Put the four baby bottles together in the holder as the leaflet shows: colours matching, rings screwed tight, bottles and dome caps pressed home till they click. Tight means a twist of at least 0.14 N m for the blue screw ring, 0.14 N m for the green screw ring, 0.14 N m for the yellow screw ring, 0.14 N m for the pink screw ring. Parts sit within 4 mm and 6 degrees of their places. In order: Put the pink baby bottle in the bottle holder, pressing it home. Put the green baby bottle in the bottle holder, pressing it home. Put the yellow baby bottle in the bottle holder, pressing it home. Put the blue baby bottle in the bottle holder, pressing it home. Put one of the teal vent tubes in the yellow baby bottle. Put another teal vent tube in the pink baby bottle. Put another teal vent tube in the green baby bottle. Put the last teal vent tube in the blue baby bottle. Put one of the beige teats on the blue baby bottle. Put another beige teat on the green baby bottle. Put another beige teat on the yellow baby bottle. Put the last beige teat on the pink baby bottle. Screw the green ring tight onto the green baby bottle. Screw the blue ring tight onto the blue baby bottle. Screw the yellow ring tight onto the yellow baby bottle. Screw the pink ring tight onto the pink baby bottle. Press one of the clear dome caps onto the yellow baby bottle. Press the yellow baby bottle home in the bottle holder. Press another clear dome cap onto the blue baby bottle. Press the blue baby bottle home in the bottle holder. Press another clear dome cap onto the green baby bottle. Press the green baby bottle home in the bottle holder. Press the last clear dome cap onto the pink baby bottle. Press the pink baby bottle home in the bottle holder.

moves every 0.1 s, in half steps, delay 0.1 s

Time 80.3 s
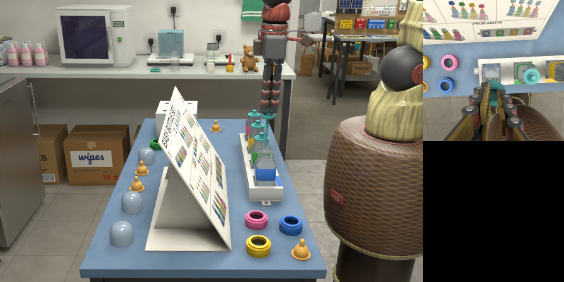C523 R539578501499600501500499600010e624455528

hold
hold
hold
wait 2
R499498504
hold
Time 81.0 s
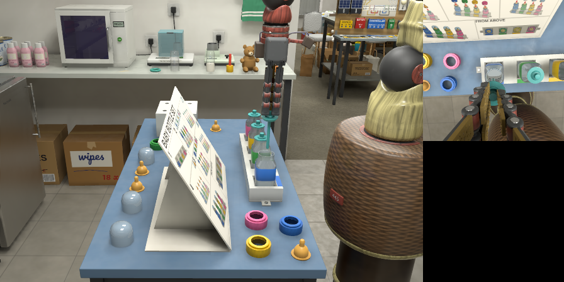C523 R539579500500600500500500600010e624455528

hold
hold
R502514504
R502534504
R501564506
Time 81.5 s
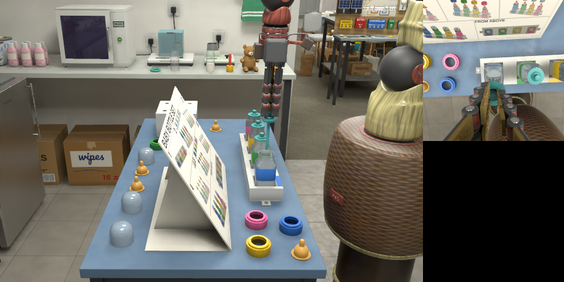C523 R539581500500600500500500600010e623455527

R499580504
R502586504
R503574502
R503552502
R503534502
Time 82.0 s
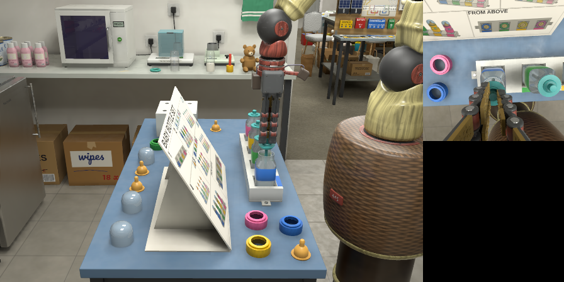C523 R539600500500600500500500600010e612459524

R501518503
R501512503
R501506503
hold
hold
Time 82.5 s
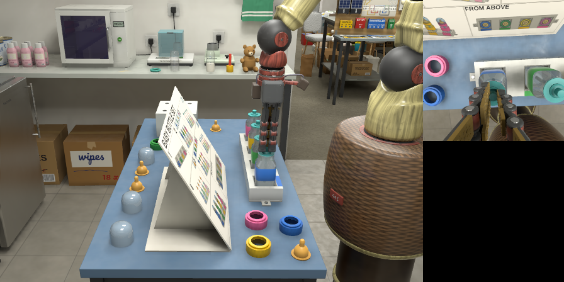C523 R539605501500600500500500600010e609461523

R502498501
R503498499500500500519
hold
hold
hold
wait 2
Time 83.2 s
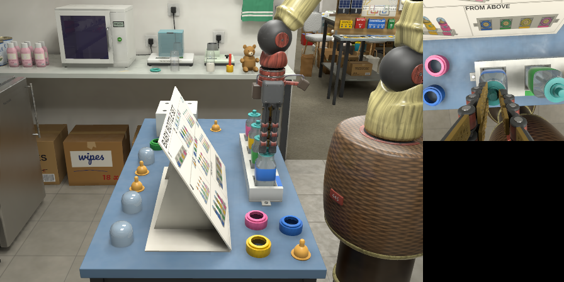C523 R539605500500600500500500600021e609461523

R501496503
hold
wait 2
R502480501500498500500
R502462497500496500505
R507450476500488500500
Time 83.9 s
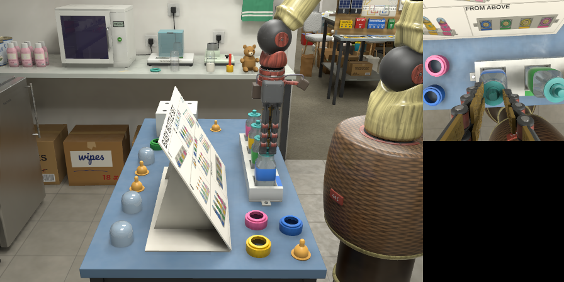C523 R539604500500600500500500600030e609461523

R514456451500480500500
R518474422500472500500
R520496404500466500500
R523514397498464499500
R523520397498464499500
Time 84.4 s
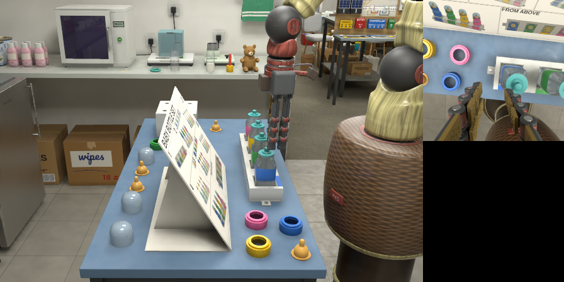C523 R542596486499600501481499598035e613459520

R524524399498464499500
R524528399498464499500
R524532402498464499500
R522536401496464499500
R521538403496464499500
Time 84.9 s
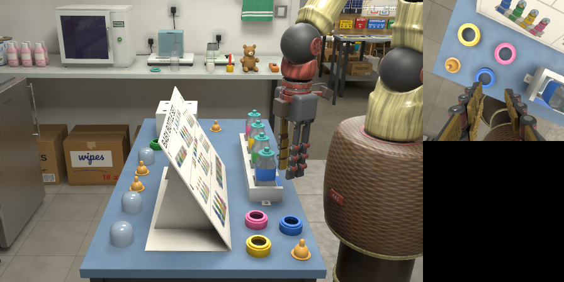C523 R547603460500600502452498588035e607463508

R521542407497464501500
R518546418497466501500
R516550431497470501500
R511546456496478499500
R508536479497486501500
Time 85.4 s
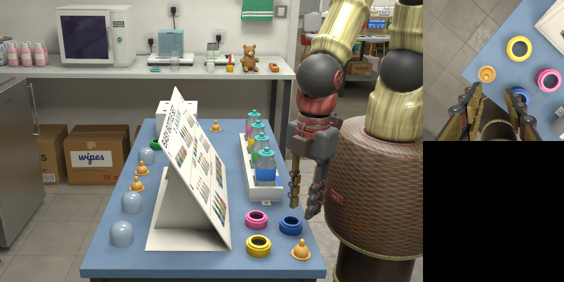C523 R551614438500600501429499570035e601471493

R503520495
R502506501498498499500
hold
hold
hold
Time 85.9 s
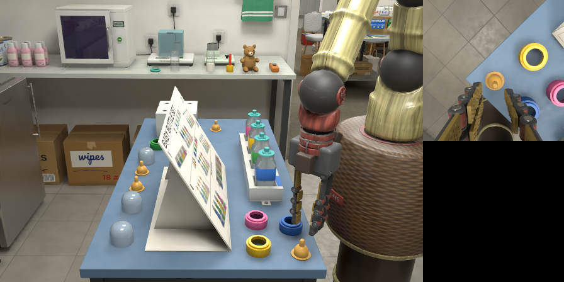C523 R552620435500600500424500566035e599474489

R498512503
R497530505
R497546505
R499546502499500502472
R501538503
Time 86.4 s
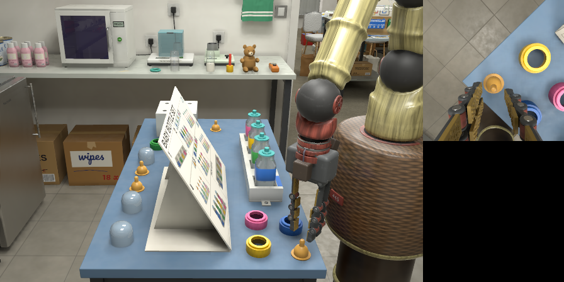C523 R551625435500600500424500566035e596477487

R502526504
R502512504500500500500
hold
hold
hold
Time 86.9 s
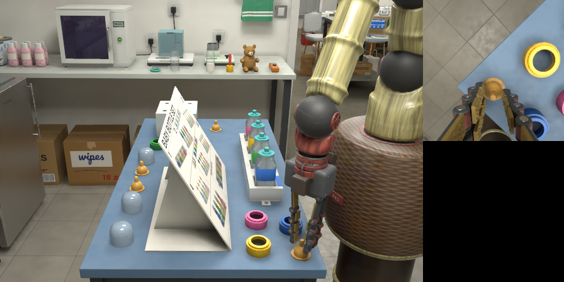C523 R551632435500600500424500566023e594480484

hold
hold
hold
R501482503
R500466507500502500500
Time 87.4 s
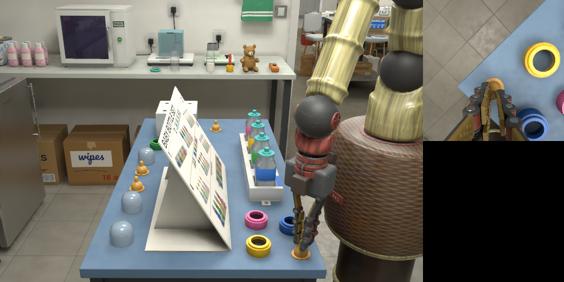C523 R551632435500600500424500566008e594480484

R496450527500508500500
R493444549500514500500
R487436571500520500500
R486432587500526500500
R483430595500528500500
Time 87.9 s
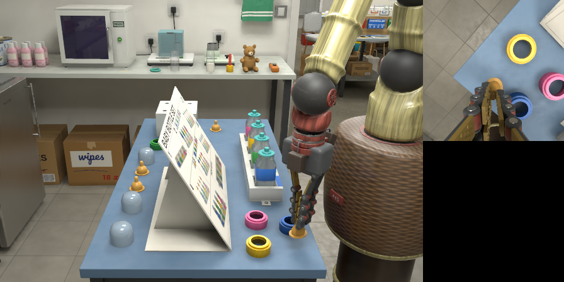C523 R550621443500600500430500572007e598473493

R481430597500528500500
R481432597503528499500
R482434600503528499500
R482436600503528499500
R481436601503528499500
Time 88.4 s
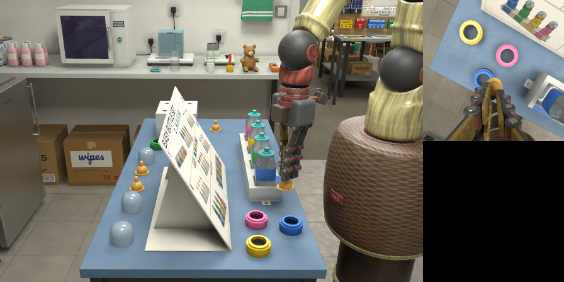C523 R545605466500600499449501586007e607463511

R481438601503528499500
R481444601503528499500
R482454600503526499500
R482468592503524499500
R488490570503518499500
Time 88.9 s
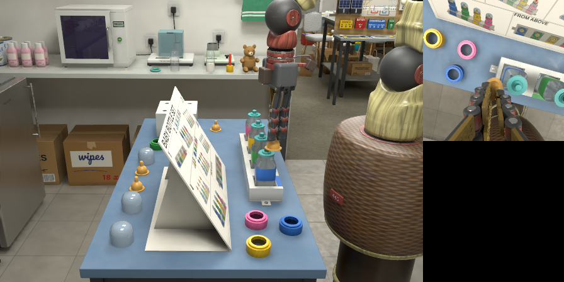C523 R541591491500600499471501596007e617458524

R492510543503510499500
R498514520
Re489494495
hold
R502496501
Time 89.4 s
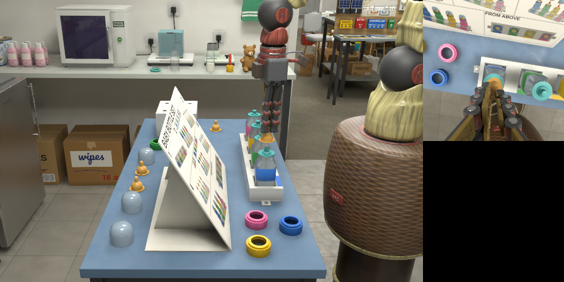C523 R539591500501600500479501598007e617457525

hold
R502506501
R502520504
R502530504
R502528504
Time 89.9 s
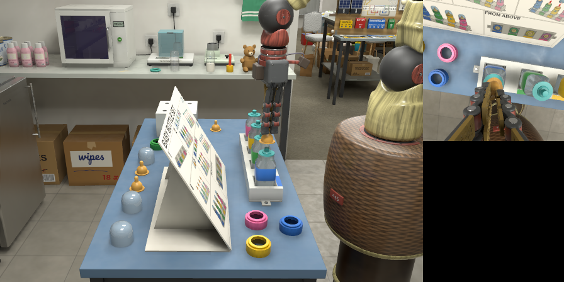C523 R539593500500600500479500598007e616457525

R502522501
R503516502
R503510502
hold
hold
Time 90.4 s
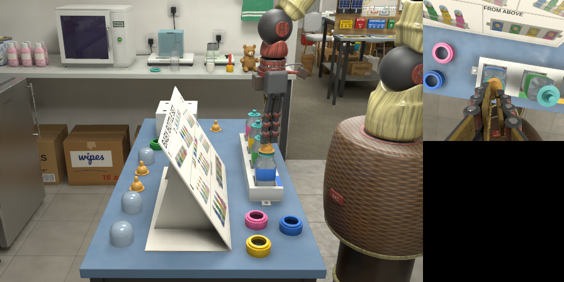C523 R539599500500600500479500598007e612459524

R502498501500502500517
hold
hold
R501498503
hold
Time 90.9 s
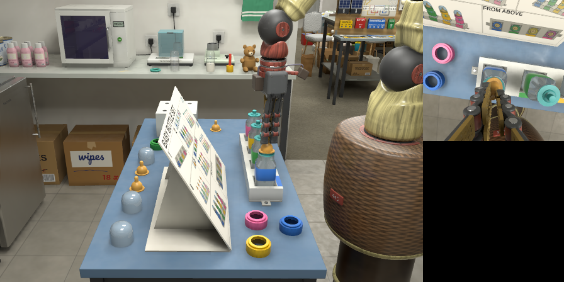C523 R539599500500600500480500598007e612459524

hold
hold
hold
hold
hold
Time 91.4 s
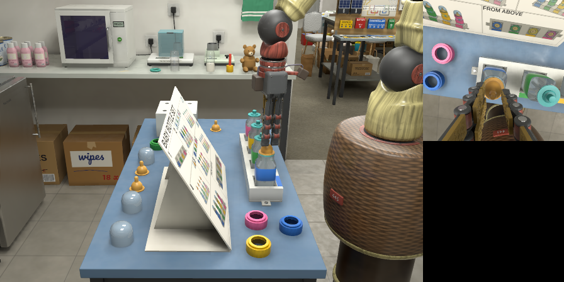C523 R539599500500600500480500598024e612459524

R502478501
R501454503499498502510
R493422503499490502500
R485404504500482500500
R461398504500476500500
R437408507501474498500
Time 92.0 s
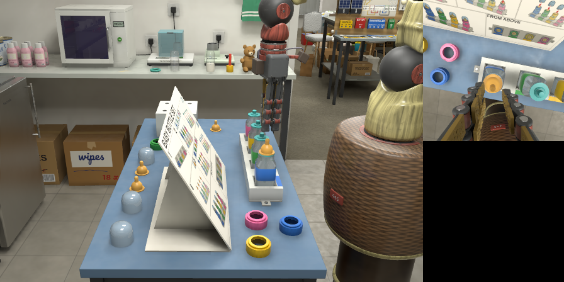C523 R538586500500600500474500597030e619456526

R414426508501472498500
R398444510501470498500
R390460511500470500500
R387468512500472500500
R387472512501472503500
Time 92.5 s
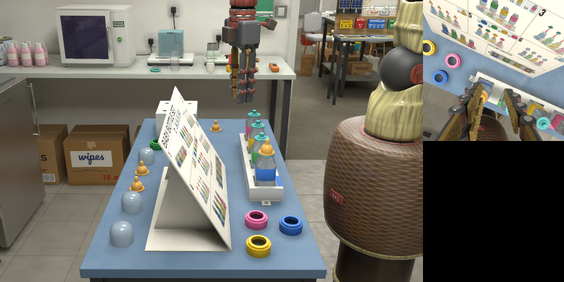C523 R517569502501600500451501587034e609456525

R388474510501472503500
R388474510501472503500
R388474510501472503500
R388474510501470503500
R388476510501470503500
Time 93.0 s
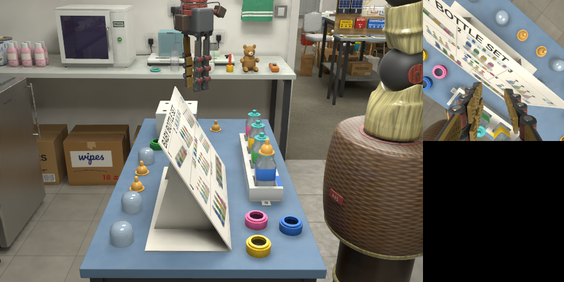C523 R488563504501600500432501573034e587463522

R390488511501472503500
R394510509501472503500
R409546508499472502500
R428578506499474502500
R452600506501482503500
